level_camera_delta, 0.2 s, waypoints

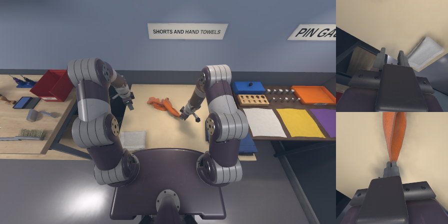R 109 749 419, -21 97 14, 57 0 82, 3. L -262 648 455, 0 100 1, 39 1 -92, 37. Base. Head 0 58. Camera 1608, 0 85 53, 100 0 0

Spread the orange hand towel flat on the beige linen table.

R500500500500500500498 L527501519501519500503 B500500500
